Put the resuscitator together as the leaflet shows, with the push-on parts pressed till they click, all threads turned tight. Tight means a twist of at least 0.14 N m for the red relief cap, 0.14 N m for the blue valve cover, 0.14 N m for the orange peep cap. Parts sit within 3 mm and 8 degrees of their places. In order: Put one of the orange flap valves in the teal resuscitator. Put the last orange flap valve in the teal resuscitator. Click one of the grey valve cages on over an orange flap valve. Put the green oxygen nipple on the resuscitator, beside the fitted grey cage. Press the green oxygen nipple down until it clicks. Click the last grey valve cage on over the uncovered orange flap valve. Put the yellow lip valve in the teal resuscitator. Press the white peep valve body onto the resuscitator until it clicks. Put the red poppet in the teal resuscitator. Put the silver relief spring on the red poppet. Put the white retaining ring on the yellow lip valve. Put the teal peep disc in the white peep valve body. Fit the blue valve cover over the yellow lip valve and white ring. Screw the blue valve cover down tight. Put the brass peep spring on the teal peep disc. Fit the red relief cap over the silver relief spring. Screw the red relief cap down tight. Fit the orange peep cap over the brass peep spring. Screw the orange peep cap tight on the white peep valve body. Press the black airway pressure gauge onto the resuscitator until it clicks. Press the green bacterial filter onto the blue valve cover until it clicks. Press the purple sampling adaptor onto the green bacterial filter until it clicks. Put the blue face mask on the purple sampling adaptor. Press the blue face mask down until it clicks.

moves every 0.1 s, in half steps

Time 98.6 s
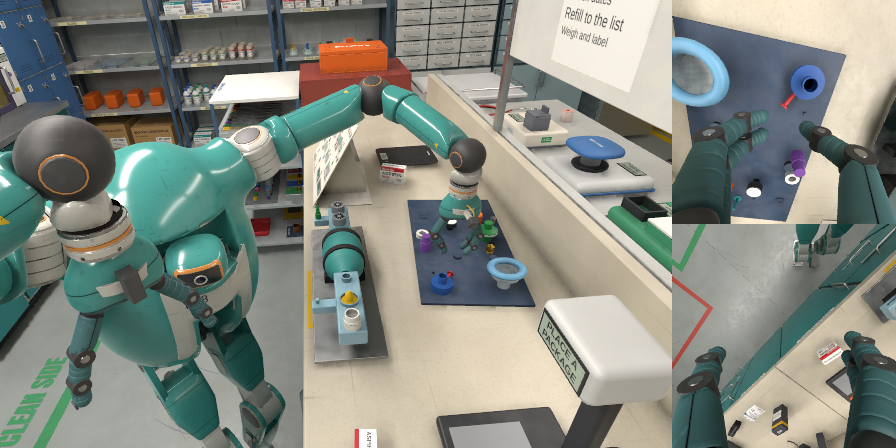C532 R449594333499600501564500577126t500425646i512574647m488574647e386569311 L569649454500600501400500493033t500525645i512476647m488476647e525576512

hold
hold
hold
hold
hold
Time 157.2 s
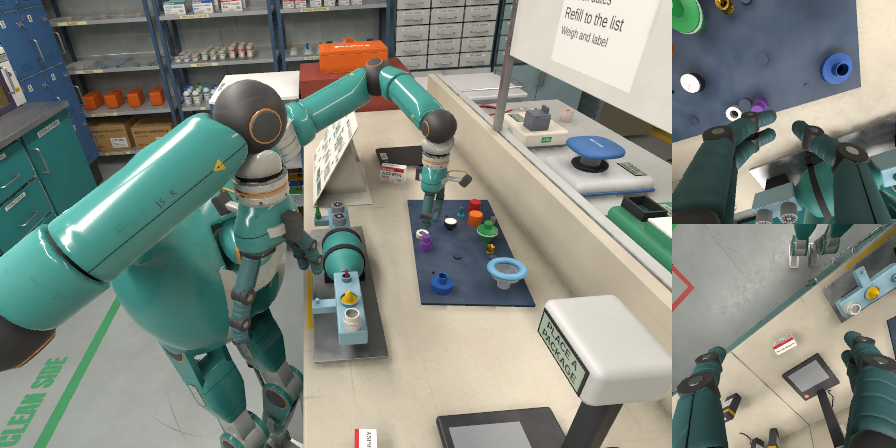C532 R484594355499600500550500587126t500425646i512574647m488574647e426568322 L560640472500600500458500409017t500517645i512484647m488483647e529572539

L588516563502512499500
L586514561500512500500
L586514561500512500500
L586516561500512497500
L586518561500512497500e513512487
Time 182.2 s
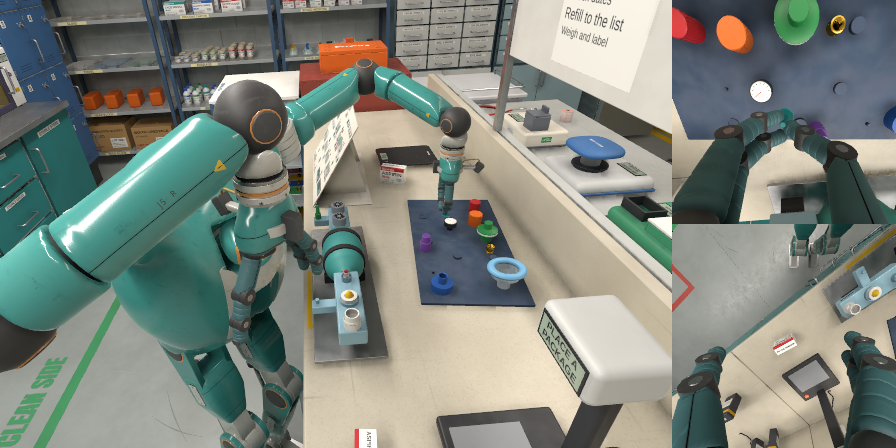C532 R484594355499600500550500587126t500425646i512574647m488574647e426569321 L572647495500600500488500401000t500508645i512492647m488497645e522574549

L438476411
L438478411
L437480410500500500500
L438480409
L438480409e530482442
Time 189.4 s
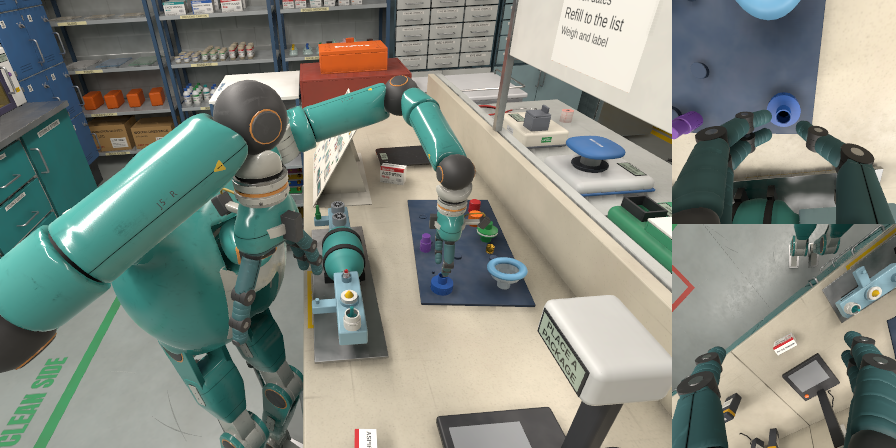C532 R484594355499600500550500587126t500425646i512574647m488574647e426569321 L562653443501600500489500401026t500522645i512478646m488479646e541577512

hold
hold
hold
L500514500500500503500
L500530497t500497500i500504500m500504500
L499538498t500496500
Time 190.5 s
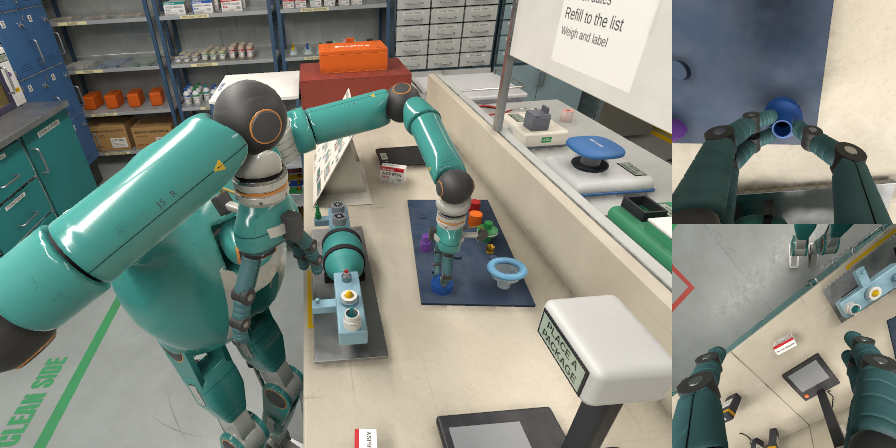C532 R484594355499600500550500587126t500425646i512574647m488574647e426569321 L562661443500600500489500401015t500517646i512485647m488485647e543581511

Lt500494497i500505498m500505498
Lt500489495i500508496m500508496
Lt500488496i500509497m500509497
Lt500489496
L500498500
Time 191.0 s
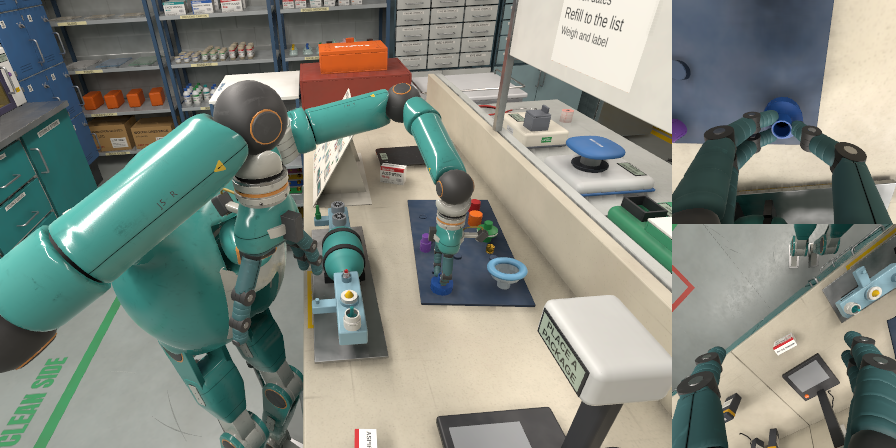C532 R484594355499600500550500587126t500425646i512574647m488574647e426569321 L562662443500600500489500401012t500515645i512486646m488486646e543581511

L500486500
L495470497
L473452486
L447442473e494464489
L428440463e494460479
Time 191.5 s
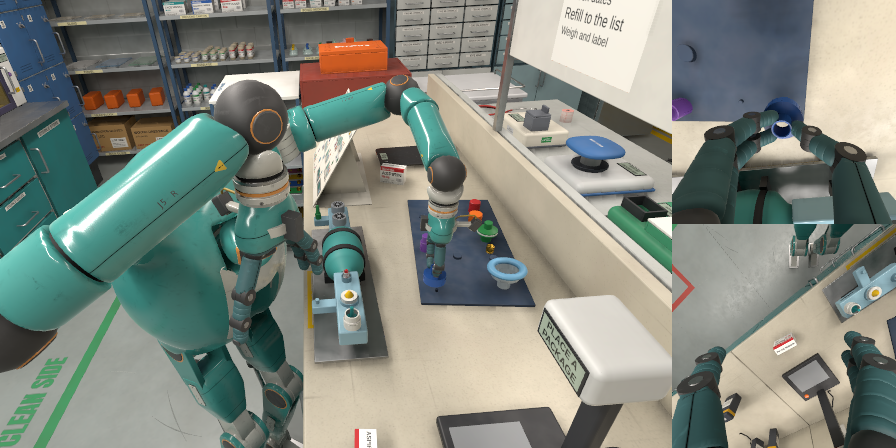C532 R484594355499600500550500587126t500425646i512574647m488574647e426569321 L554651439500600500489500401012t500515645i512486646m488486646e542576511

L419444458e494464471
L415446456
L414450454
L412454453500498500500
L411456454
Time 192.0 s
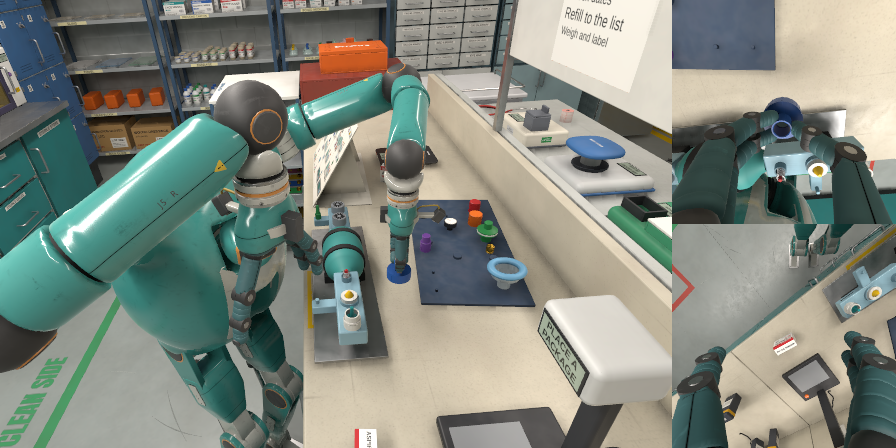C532 R484594355499600500550500587126t500425646i512574647m488574647e426569321 L534639428500600500490500401012t500515645i512486646m488486646e540567501

L411460454
L412462456e483466441
L420470459e482468443
L432478465
L450492474
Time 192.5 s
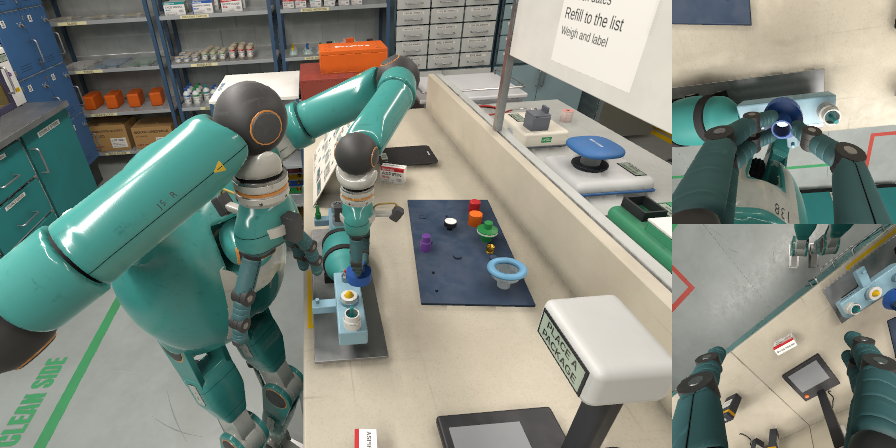C532 R484594355499600500550500587126t500425646i512574647m488574647e426569321 L512630416500600500490500400012t500515645i512486646m488486646e536560486

L466496481
L481504490
L491506495
L496506498
hold
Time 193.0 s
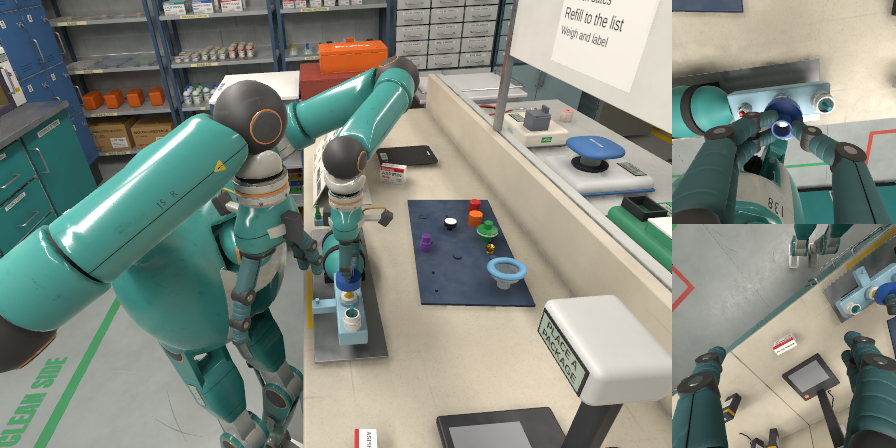C532 R484594355499600500550500587126t500425646i512574647m488574647e426569321 L506630413500600500490500400012t500515645i512486646m488486646e535559481

hold
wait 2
L501508502
L500514503503500500500
L498520501504500499500
L500520500
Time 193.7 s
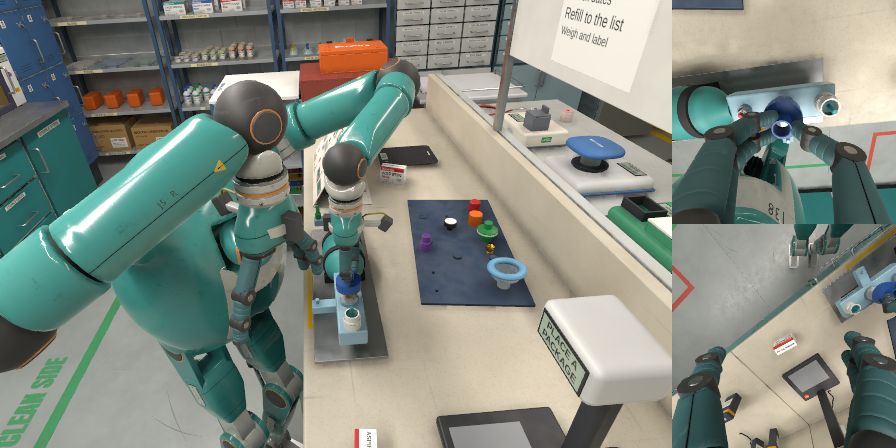C532 R484594355499600500550500587126t500425646i512574647m488574647e426569321 L506634414500600502490502401012t500515645i512486646m488486646e536561480

L500520500502500499500
L500518500
L500518500
L500516500
L500516500
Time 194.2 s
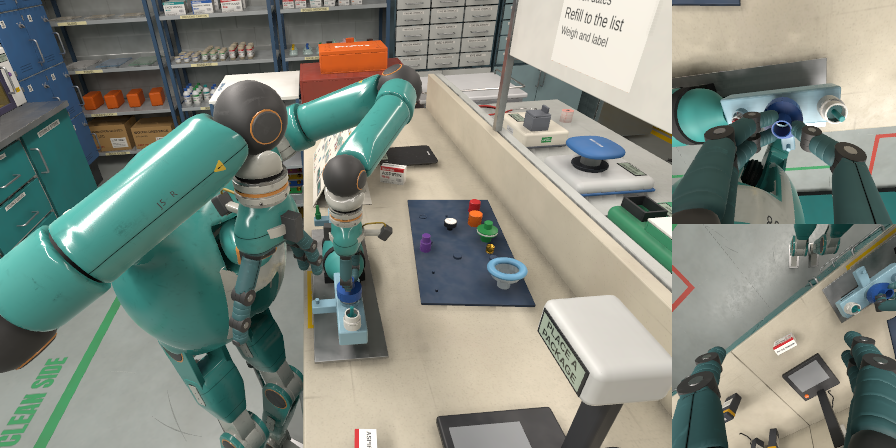C532 R484594355499600500550500587126t500425646i512574647m488574647e426569321 L507638414500600502490502401012t500515645i512486646m488486646e536563478

L500516500
L500514500
L500512500
hold
L500502500
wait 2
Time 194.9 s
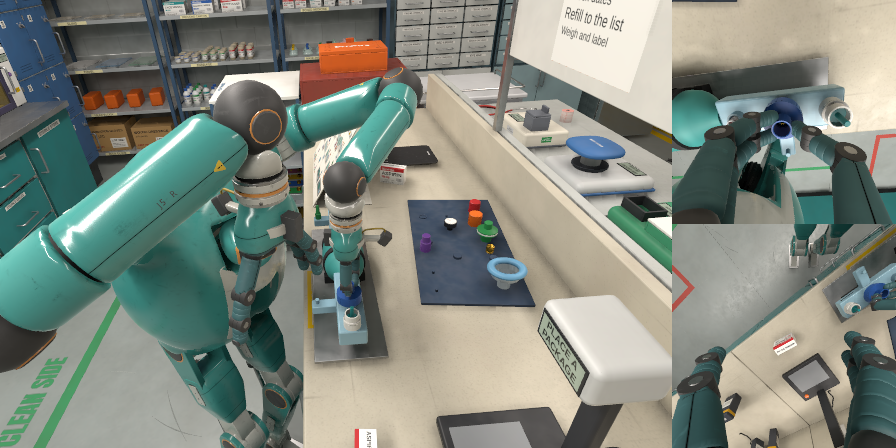C532 R484594355499600500550500587126t500425646i512574647m488574647e426569321 L506641414500600502490502401012t500515645i512486646m488486646e537565478

L500502500500544500500
L498502501500590500500e504512499
L498502501500610500500
L498502501500612500500
L498502501500610500500e507516502
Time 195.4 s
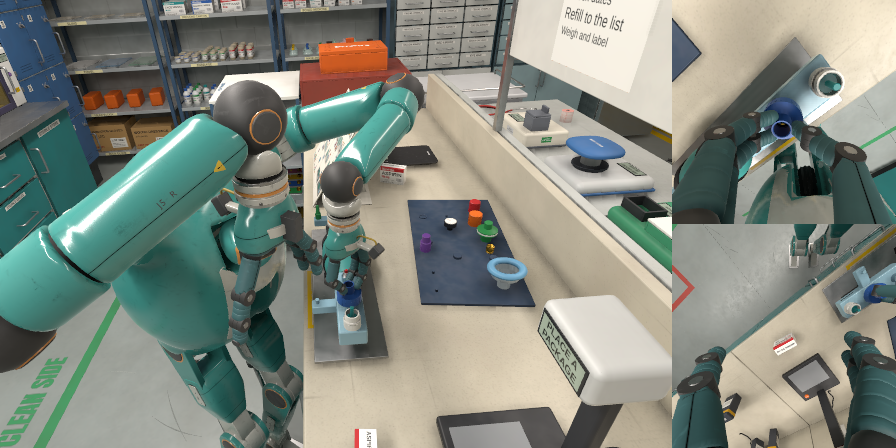C532 R484594355499600500550500587126t500425646i512574647m488574647e426569321 L506641414502600501427503432012t500515645i512486646m488486646e538568478

L498502501500610500500
L500502503500612500500
L500502503500612500500e506516508
L501502502500610500500
L501502502500610500500
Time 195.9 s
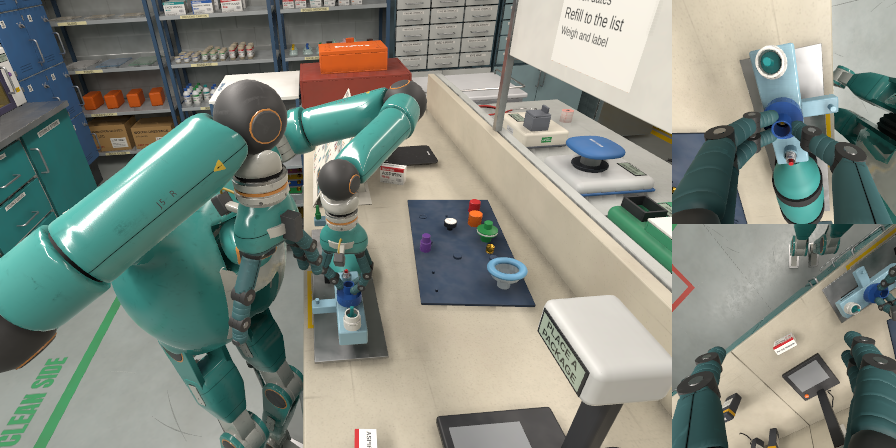C532 R484594355499600500550500587126t500425646i512574647m488574647e426569321 L506641414503600499403504525012t500515645i512486646m488486646e540572479

L501502502500612500500
L501502502500610500500e506514508
L503502500500610500500
L503502500500610500500
L503502500500610500500
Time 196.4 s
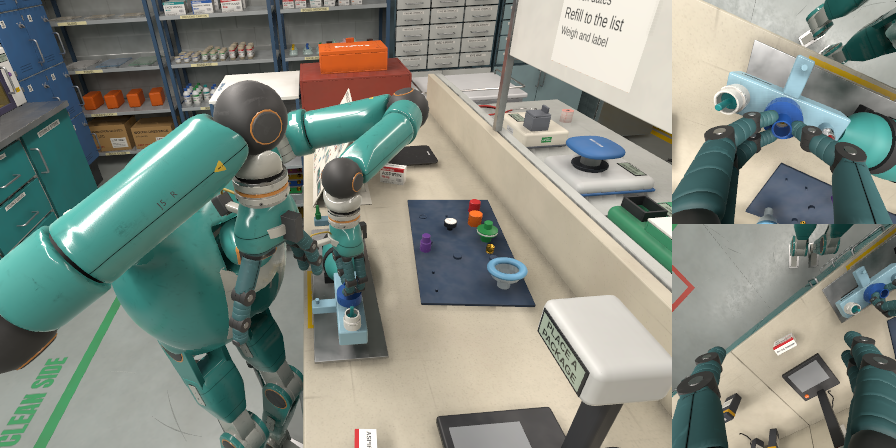C532 R484594355499600500550500587126t500425646i512574647m488574647e426569321 L506641415502600496470504595012t500515645i512486646m488486646e542577482

L502502499500604500500t500492497i500507497m500506498e503512503
L502502499500566500500t500497499i500502499m500502499
L502502499500528500500t500501500i500499500m500499500
Lt500502500i500498500m500498500
Lt500503500i500497500m500497500
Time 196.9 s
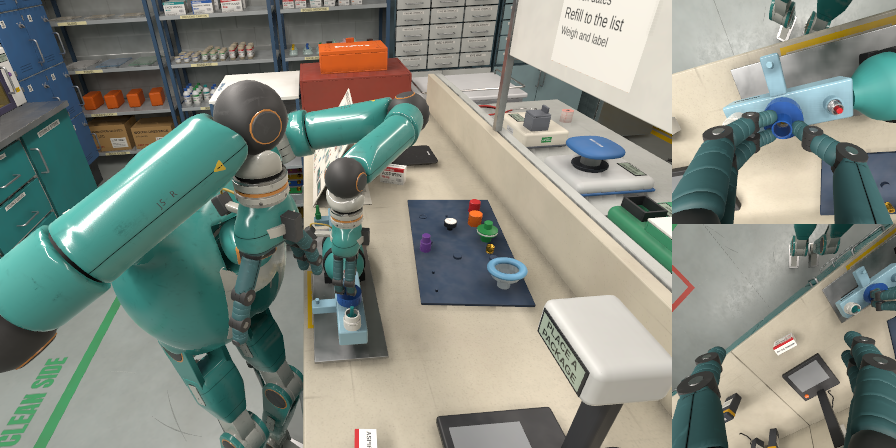C532 R484594355499600500550500587126t500425646i512574647m488574647e426569321 L507641415500600496521504598015t500516645i512485646m488485646e542579482

Lt500504500i500496500m500496500
Lt500505500i500495500m500495500
hold
hold
L500500500500502500500
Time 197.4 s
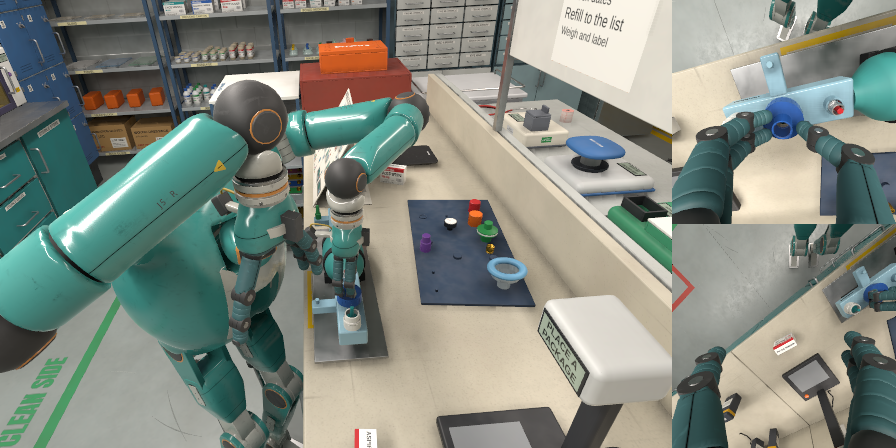C532 R484594355499600500550500587126t500425646i512574647m488574647e426569321 L507642415500600496521504598026t500522645i512479646m488479646e542579482

L500500500500492500500
L499500498500466500500t500500501
L497500500500434500500
L497500500500408500500
L497498500500394500500e493480495
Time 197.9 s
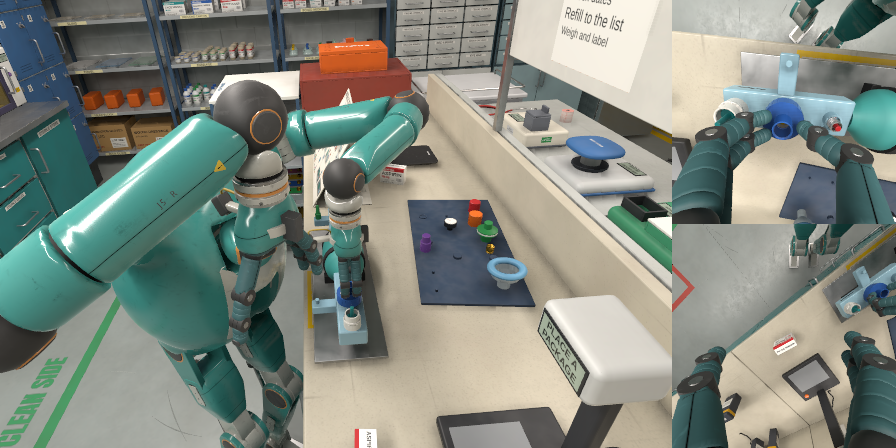C532 R484594355499600500550500587126t500425646i512574647m488574647e426569321 L506642415501600496488504599027t500523646i512479646m488479646e542577482

L499500498500390500500
L499500498500388500500
L499502498500388500500e495482491
L499500498500388500500
L499500498500386500500
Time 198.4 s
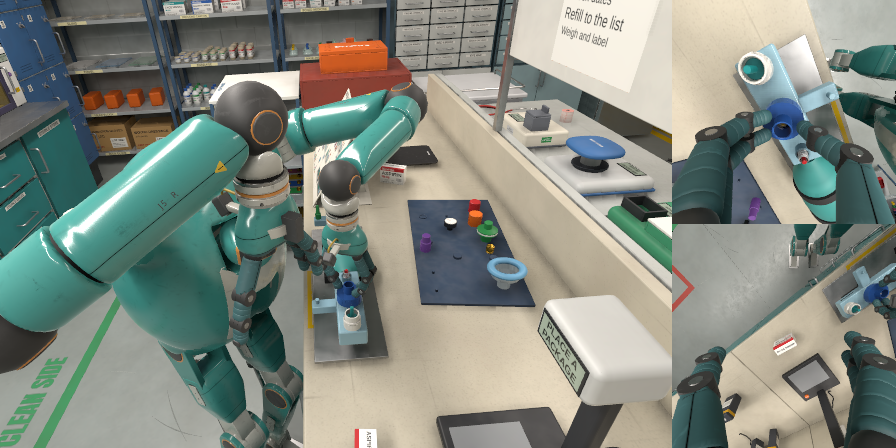C532 R484594355499600501550500587126t500425646i512574647m488574647e426569321 L506642414503600499405503532027t500523646i512479646m488479646e540572479

L500498497500388500500e492482494
L500498497500388500500
L500500497500388500500
L502502499500388500500e492484496
L502500499500388500500
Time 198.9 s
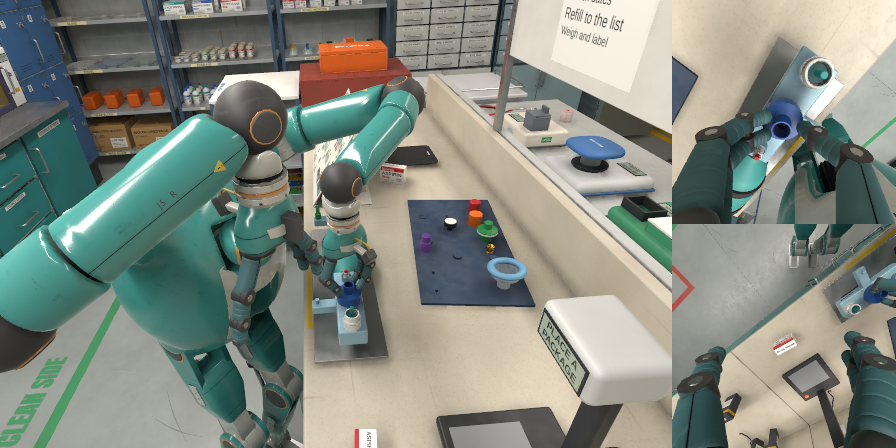C532 R484594355499600500550500587126t500425646i512574647m488574647e426569321 L506642414502600502424503435027t500523646i512479646m488479646e538568478

L502500499500388500500
L503502500500388500500e494482499
L503500500500388500500
L503500500500388500500
L503498500500386500500
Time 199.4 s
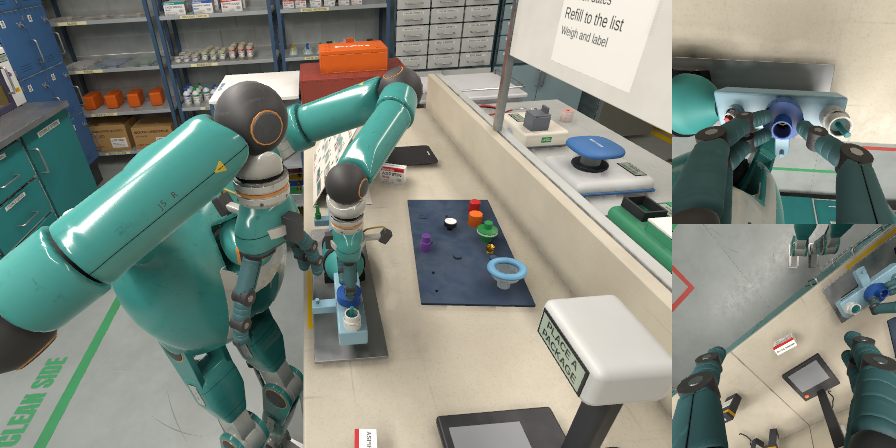C532 R484594355499600500550500587126t500425646i512574647m488574647e426569321 L507642414499600502517502401027t500523646i512479646m488479646e537564478

L503498500502388499500e490476503
L501500502500388500500
L501500502499388498500
L503502503500388500500e488474505
L501500502500388500500t500494500i500504501m500504501
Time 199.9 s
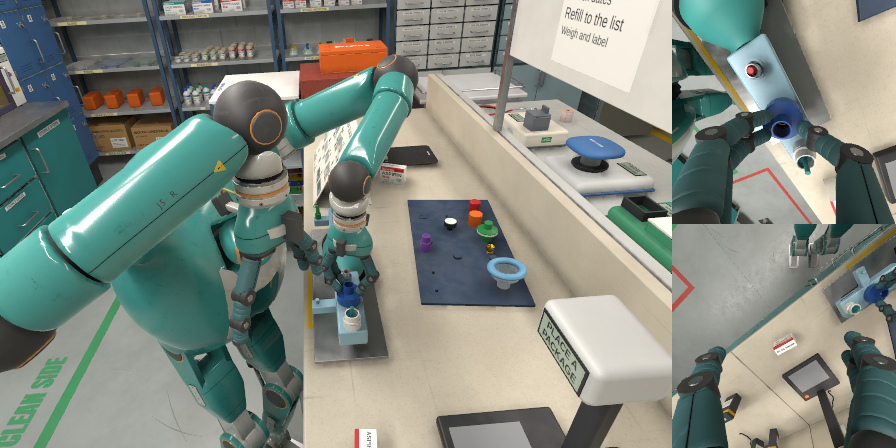C532 R484594355499600500550500587126t500425646i512574647m488574647e426569321 L507642414497600500593502464027t500523646i512479646m488479646e534557479

L500500503500388500500
L498500504500386500500t500494499i500505500m500504500
L500500503500386500500t500494500i500506500m500506500
L500500503500408500500t500495500i500506500m500506500
L498500501500450500500t500501500i500501500
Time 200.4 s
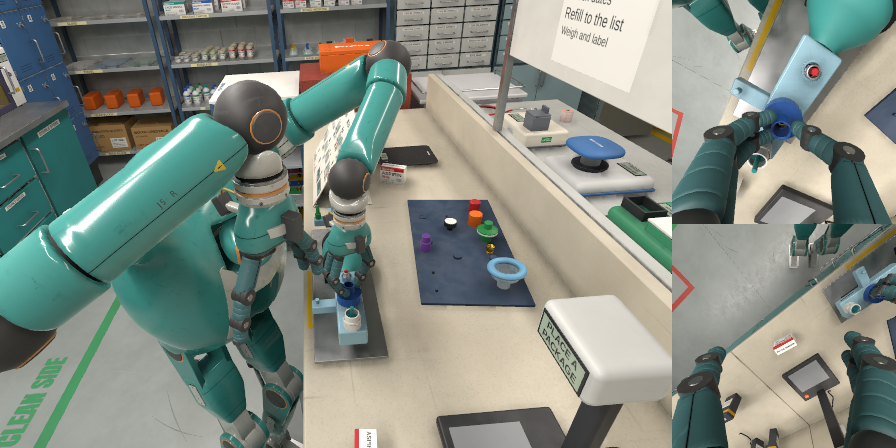C532 R484594355499600500550500587126t500425646i512574647m488574647e426569321 L507641415498600497581503558014t500515646i512485647m488484647e530551479

L500500500t500496498i500503498m500504498e495494497
Lt500490496i500506497m500507497e497498497
L502500499501520502500t500487495i500508497m500508496
L502500499500562500500t500491496i500506498m500506497
L500500497500596500500
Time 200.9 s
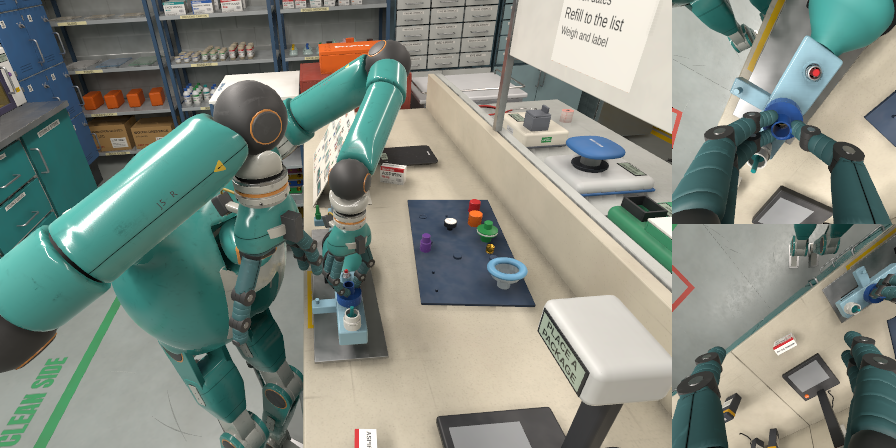C532 R484594355499600500550500587126t500425646i512574647m488574647e426569321 L507642414498600498589503546012t500515645i512485647m488485647e531552479

L500500497500608500500e514526499
L500500497500612500500
L499498496500612500500
L497500497500610500500
L497500497500610500500
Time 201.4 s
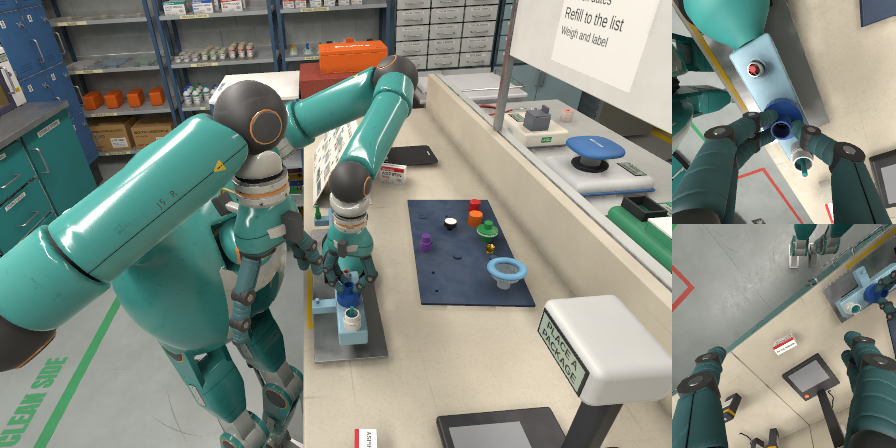C532 R484594355499600500550500587126t500425646i512574647m488574647e426569321 L507642414498600500587502450013t500515645i512485647m488485646e535559479

L499498498500610500500e507518496
L497498500500610500500
L497498500500610500500
L497500500500610500500
L497500500500610500500t500490496i500508497m500507498e506514498
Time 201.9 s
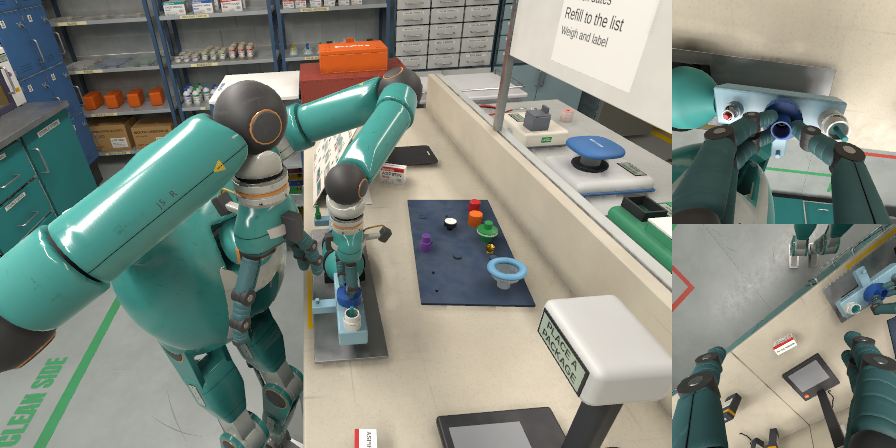C532 R484594355499600500550500587126t500425646i512574647m488574647e426569322 L507642413500600502504502400013t500515645i512485647m488485646e537565478

L497498500500610500500t500491497i500507498
L498498501500610500500
L498500501500610500500i500506498
L498500501500610500500e505512503
L500500503501610502500
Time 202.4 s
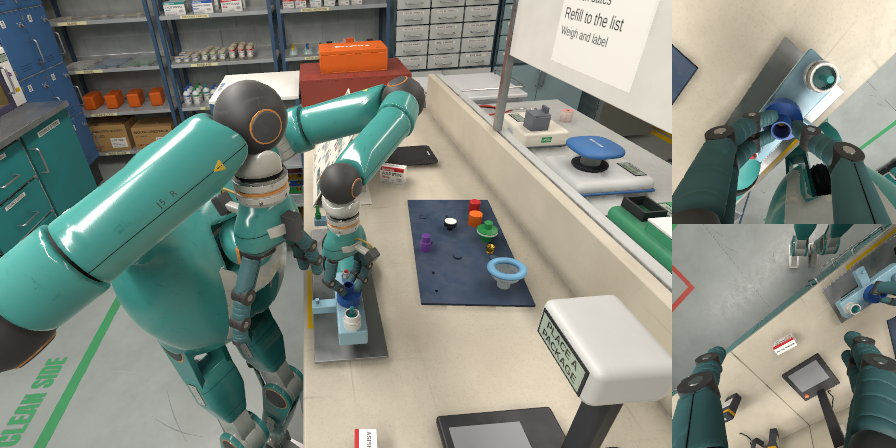C532 R484594355499600500550500587126t500425646i512574647m488574647e426569321 L506642414503600501418503443013t500515645i512486647m488485646e539569478

L500498503500610500500
L500500503500608500500
L500500503500610500500e505512506
L501498502500610500500
L501498502500610500500
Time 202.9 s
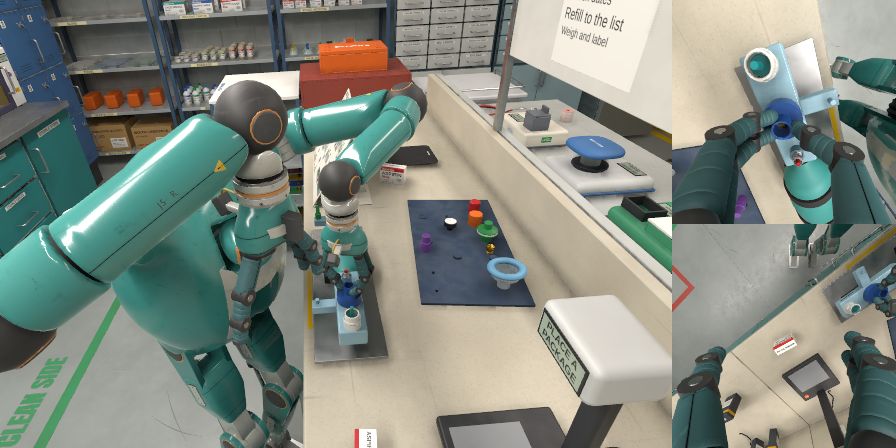C532 R484594355499600500550500587126t500425646i512574647m488574647e426569321 L506642414503600498408503540013t500515646i512486647m488485646e540573480

L501500502500610500500
L503500500500610500500m500506498e505512509
L503500500500610500500
L503498500500610500500t500490496
L503500497500610500500t500491496
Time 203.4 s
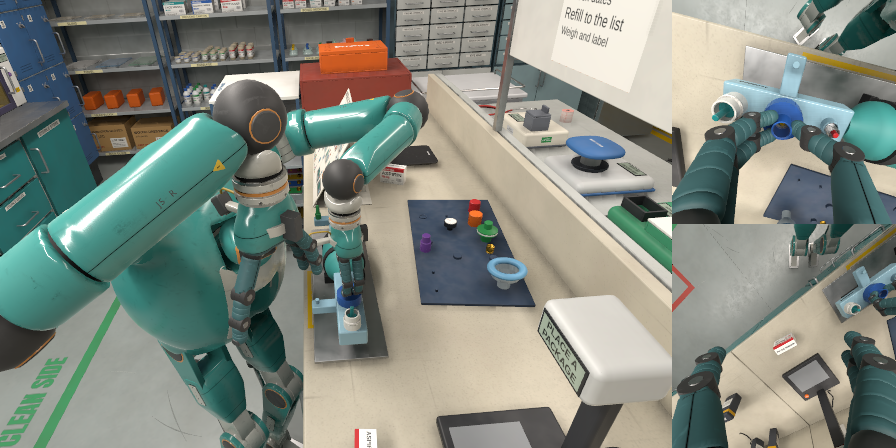C532 R484594355499600500550500587126t500425646i512574647m488574647e426569321 L506642415501600496475504597013t500515646i512486647m488485646e542578482

L503500497500590500500t500495498i500503499m500503499
L502498499500550500500t500499500i500501500m500501500
Lt500501500i500499500m500498500
Lt500502500i500497500m500497500
L500500500500500500500t500503500i500496500m500496500
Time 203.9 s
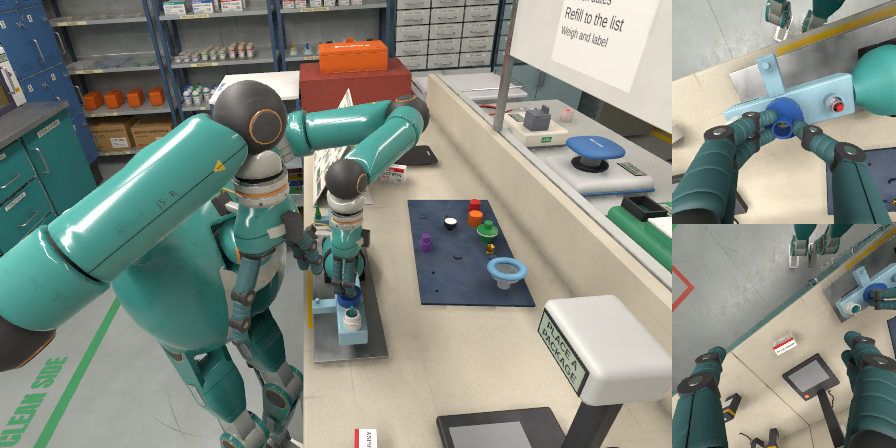C532 R484594355499600500550500587126t500425646i512574647m488574647e426569321 L507642415500600496527504596017t500518646i512484647m488484647e542580482

Lt500506500i500494500m500494500
Lm500496500
hold
L500500500500502500500
L500500500500504500500
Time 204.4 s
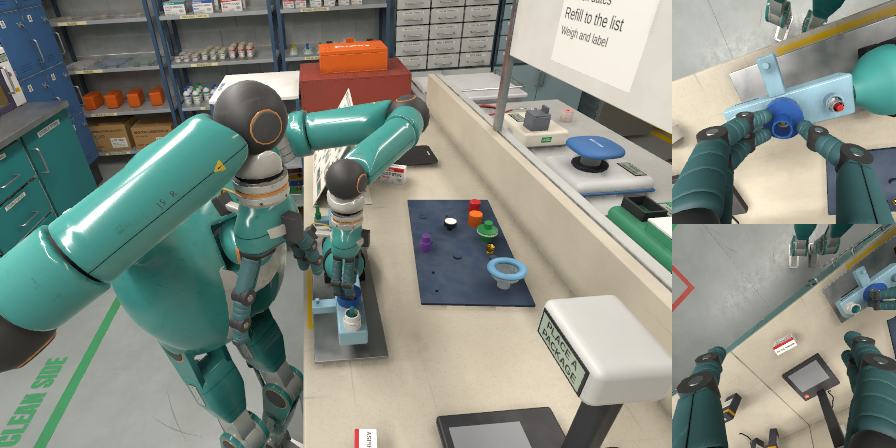C532 R484594355499600500550500587126t500425646i512574647m488574647e426569321 L507642415500600496528504596028t500523646i512478647m488479647e542580482

L500500500500486500500e499490498
L497500500500458500500
L497500500500430500500
L497500500500410500500
L499500498500400500500e493482495
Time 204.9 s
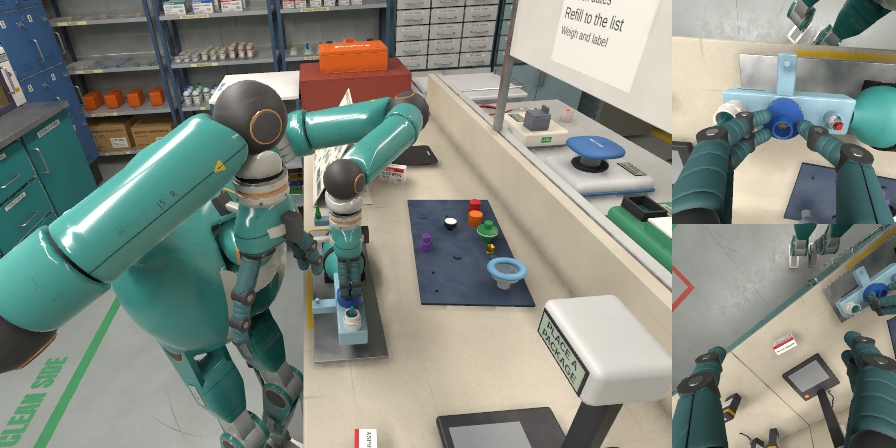C532 R484594355499600500550500587126t500425646i512574647m488574647e426569321 L506642415501600496482504598028t500523646i512478647m488479647e542578482

L499500498500396500500
L499500498500396500500
L497502500500396500500
L499498498500396500500e494482492
L500498497500396500500
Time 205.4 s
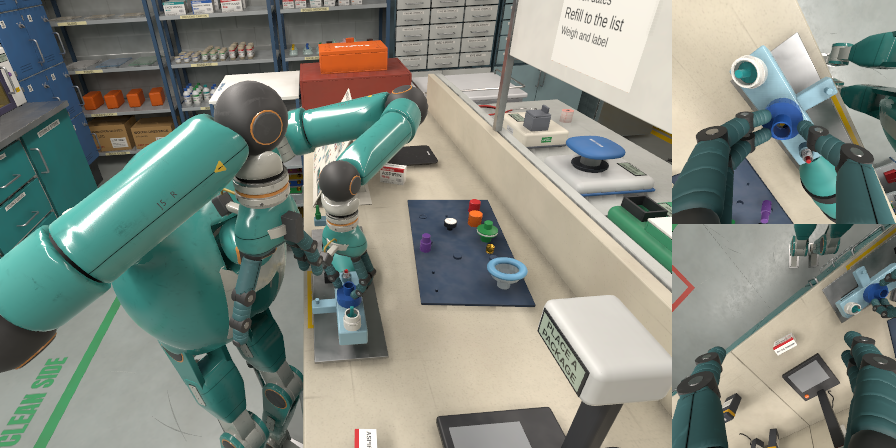C532 R484594355499600500550500587126t500425646i512574647m488574647e426569321 L506642414503600498410503543028t500523646i512478647m488479647e540574480

L500500497500394500500
L499500498500396500500e494484492
L502500499500396500500
L502500499500396500500
L502500499500396500500e493482495
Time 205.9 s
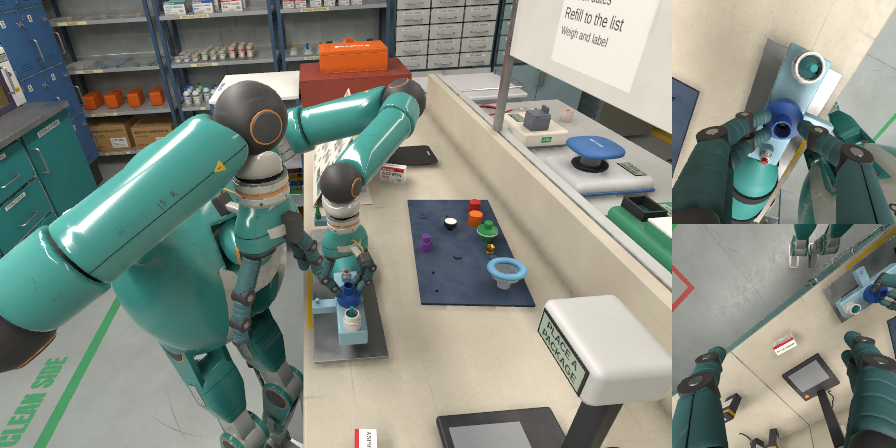C532 R484594355499600500550500587126t500425646i512574647m488574647e426569321 L506642414502600501414503450028t500523646i512478647m488479647e539570478

L502500499500396500500
L502500499500396500500
L502498499500398500500
L502500499500396500500e492480499
L503500500500394500500
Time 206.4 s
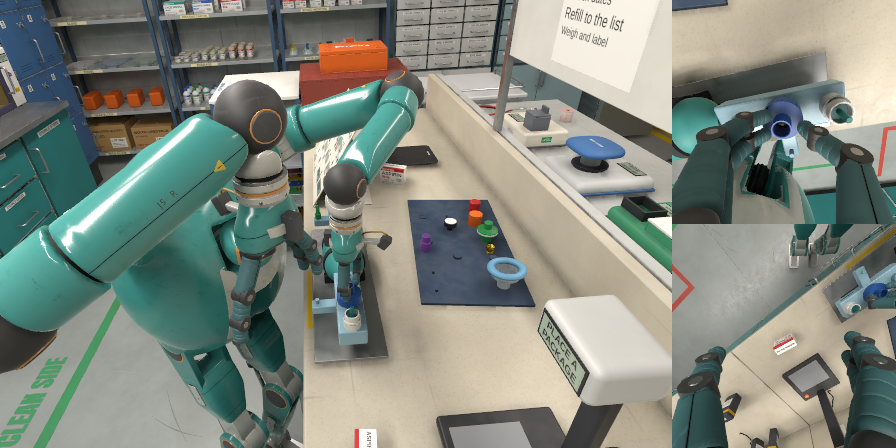C532 R484594355499600500550500587126t500425646i512574647m488574647e426569321 L506642414500600502491502400028t500523646i512478647m488479647e537565478

L503500500500396500500
L503500500500396500500
L503500500502396499500
L501500502500396500500e488476505
L500500503500396500500
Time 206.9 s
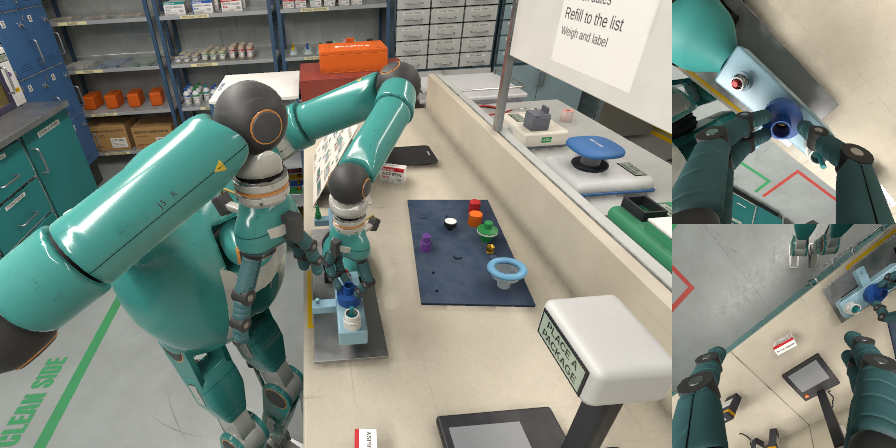C532 R484594355499600500550500587126t500425646i512574647m488574647e426569321 L507642414498600501576502436028t500523646i512478647m488479647e535560478

L501498504500396500500t500498500i500502500m500501500
L501502504500392500500t500494500i500506500m500505500
L501500502500390500500t500494500
L500500503500388500500t500494500i500506500m500505500e482470497
L500500503500388500500t500494500i500506500m500505500
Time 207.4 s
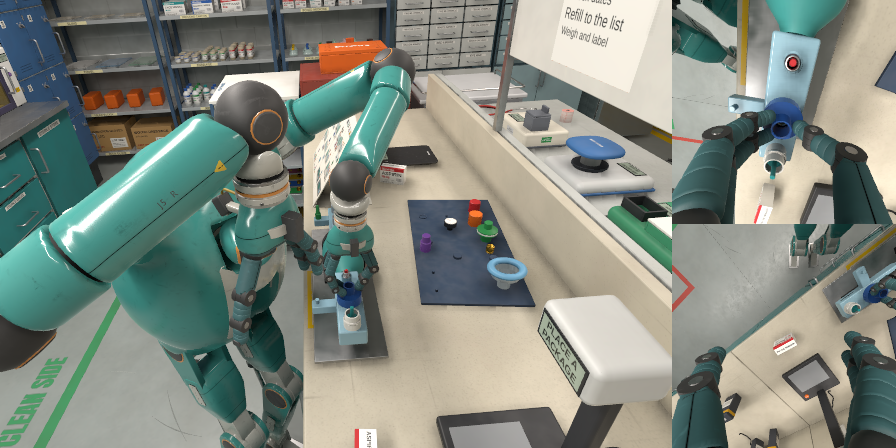C532 R484594355499600500550500587126t500425646i512574647m488574647e426569321 L507642414497600498596503529017t500517646i512484647m488483647e532554480

L498500501500416500500t500494500i500501500m500505500
L500500500500458500500t500496498i500503499m500503499
Lt500492496i500506497m500506497
Lt500487494i500510496m500510496
L502500499500530500500t500487494i500510496m500510496
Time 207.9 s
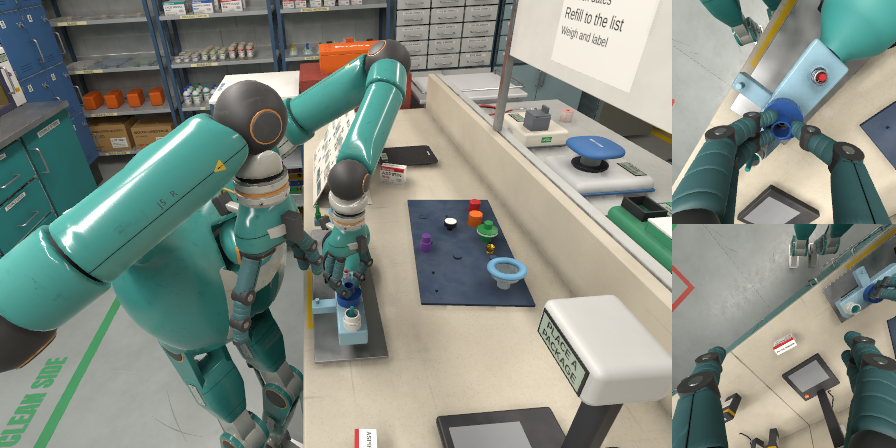C532 R484594355499600500550500587126t500425646i512574647m488574647e426569321 L507642415498600497577503563013t500515646i512486647m488485647e530551479

L502498499500572500500
L500498497500600500500i500510496
L500500497500608500500t500490496i500509497m500507497e513524497
L500500497500610500500t500492497i500507498m500506498
L497498497500610500500
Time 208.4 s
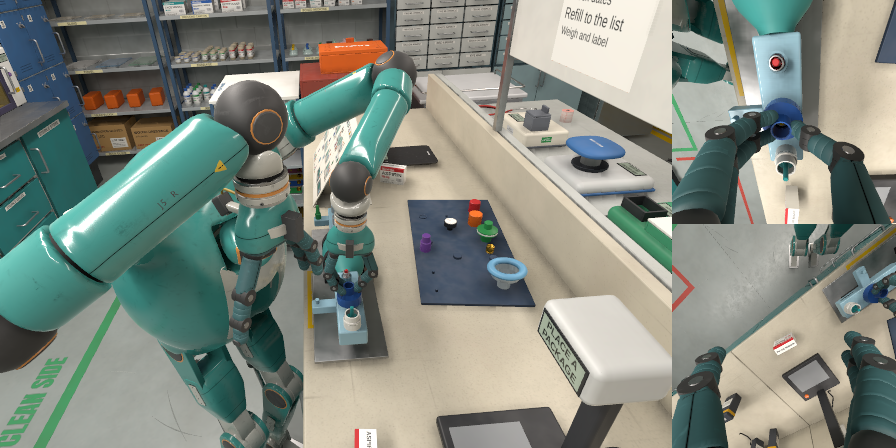C532 R484594355499600500550500587126t500425646i512574647m488574647e426569321 L507642414497600499600503494012t500514645i512486647m488485646e534557479

L497498497500610500500i500507497
L497500497500610500500t500491496
L497500497500610500500e506518495
L497498500500608500500
L497498500500610500500
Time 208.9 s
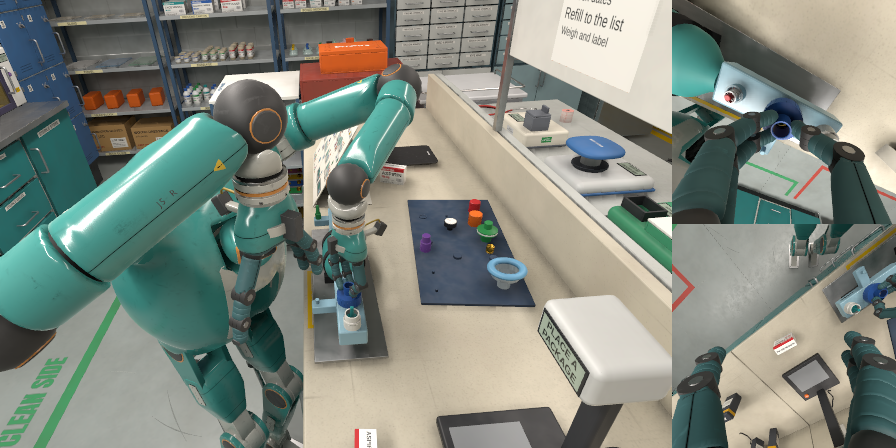C532 R484594355499600500550500587126t500425646i512574647m488574647e426568322 L507642414499600502549502413013t500515645i512485647m488485647e536563478

L497500500500612500500
L497498500500610500500e506514498
L498498501500608500500
L498498501500610500500
L498498501500610500500e505514503
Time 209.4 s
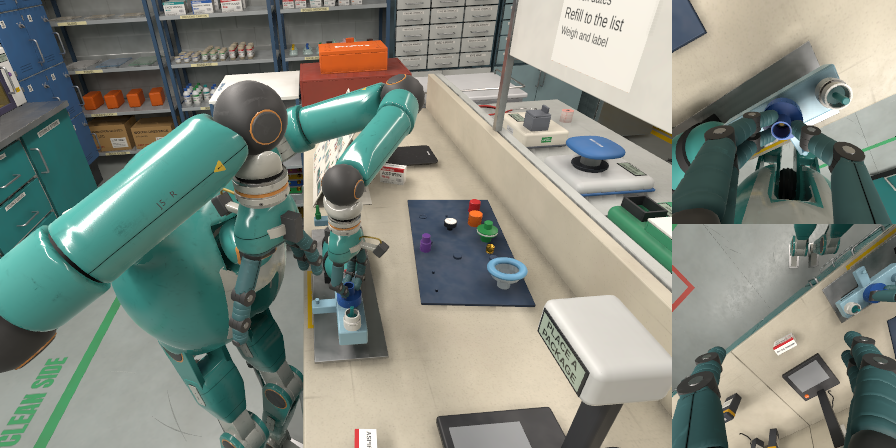C532 R484594355499600500550500587126t500425646i512574647m488574647e426569321 L506642414501600502452502412013t500515645i512486646m488485647e538568477

L498500501500610500500
L500500503500610500500
L500498503500610500500e508512506
L500498503500610500500
L501498502500610500500t500490496i500508497m500507497
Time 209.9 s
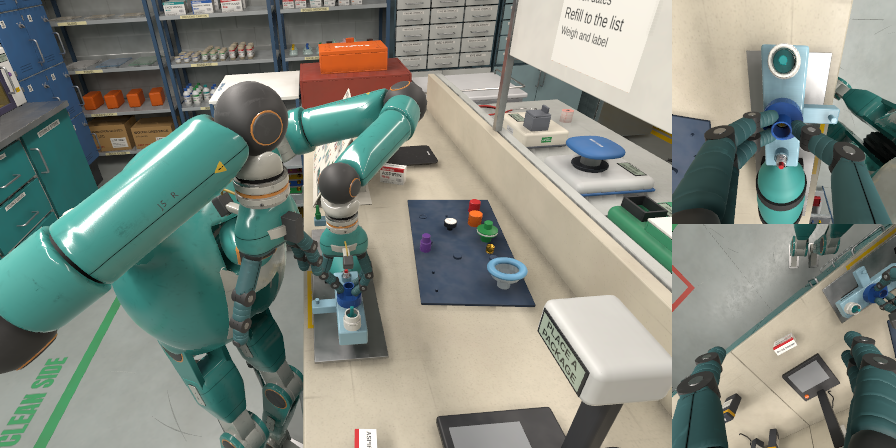C532 R484594355499600501550500587126t500425646i512574647m488574647e426569321 L506643414503600499400503505013t500515645i512486646m488485647e540572479

L501498502500610500500t500491497i500507498m500506498e505512509
L501500502500610500500
L501498502500610500500
L503498500500610500500
L503500500500610500500t500491496e504512507
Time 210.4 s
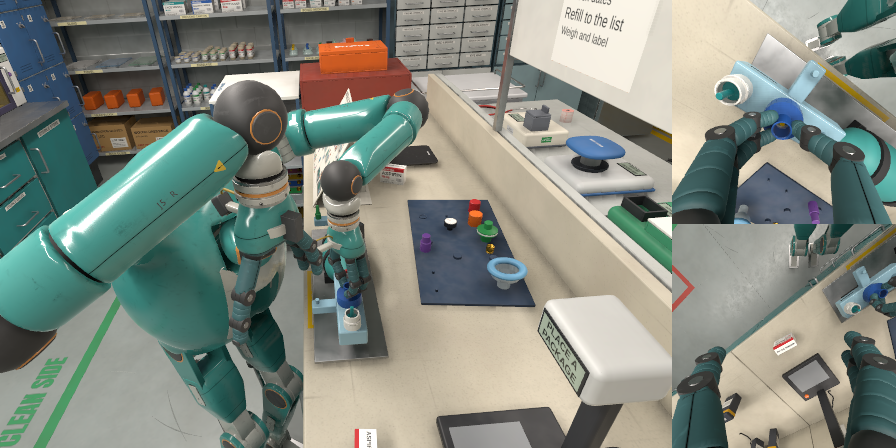C532 R484594355499600500550500587126t500425646i512574647m488574647e426569321 L506642415502600497451504587013t500515646i512486647m488485646e542577481

L503500500500610500500
L502498499500608500500t500490495
L502500499500582500500t500495498i500503499m500503499
L502498499500542500500t500500501i500499500m500499500
L502498499500514500500t500502500i500498500m500498500
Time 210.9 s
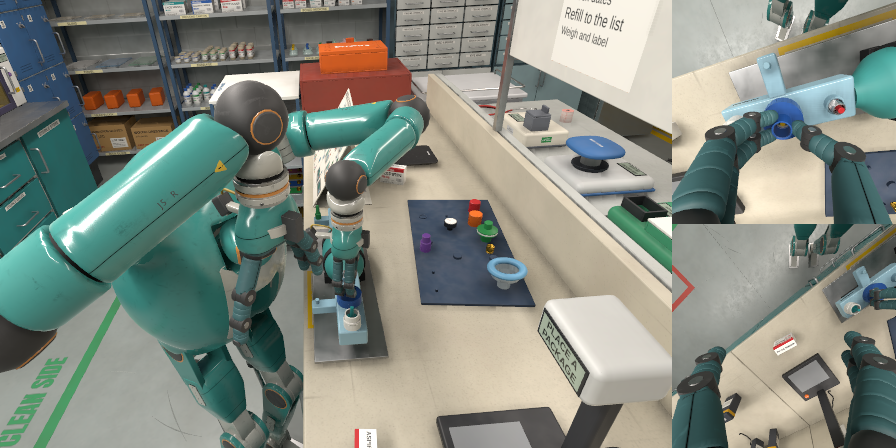C532 R484594355499600500550500587126t500425646i512574647m488574647e426569321 L507643415500600496527504596014t500516646i512485647m488485647e542580482

Lt500503500i500497500m500497500
L500500500t500503500i500496500m500496500
Lt500506500i500494500m500495500
Lt500504500
Lm500497500
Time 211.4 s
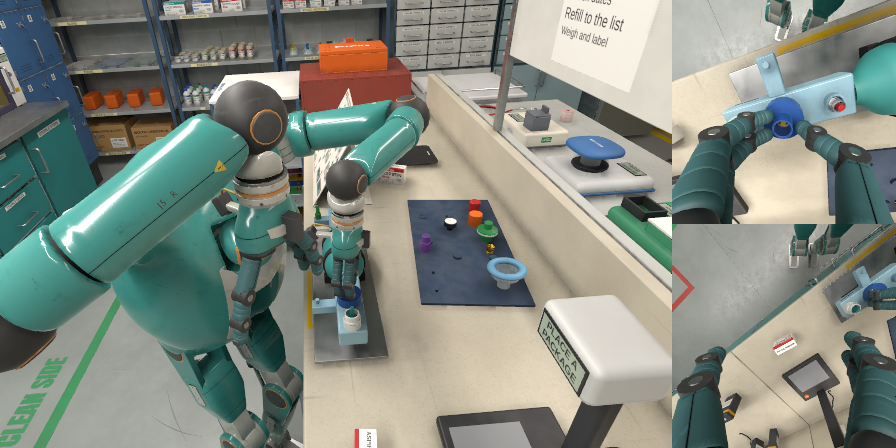C532 R484594355499600500550500587126t500425646i512574647m488574647e426569321 L507642415500600496528504596026t500522646i512479647m488480647e542580482

L500500500500502500500
L500500500500500500500
L498500501500478500500
L497500500500450500500e497486497
L497500500500422500500
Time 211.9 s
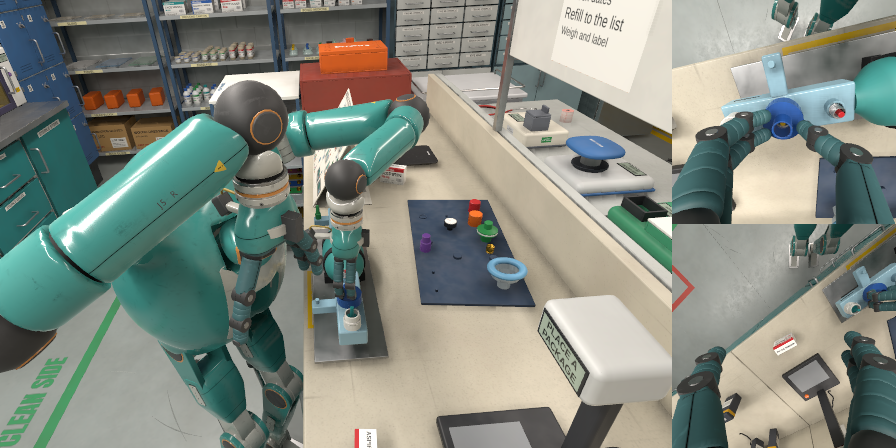C532 R484594355499600500550500587126t500425646i512574647m488574647e426569321 L507642415500600496517504598028t500523646i512478647m488478647e542579482

L497500500500406500500
L500500500500398500500
L499500498500396500500e494482492
L499500498500394500500
L499500498500396500500
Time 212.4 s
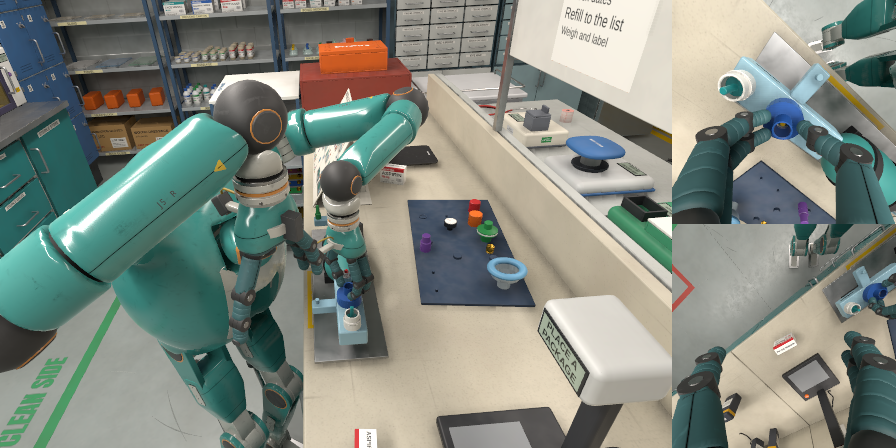C532 R484594355499600500550500587126t500425646i512574647m488574647e426569321 L506642415502600497435504576028t500523646i512478647m488478647e541575480

L499500498500396500500
L499500498500396500500e492482491
L500500497500396500500
L500498497500394500500
L500500497500396500500
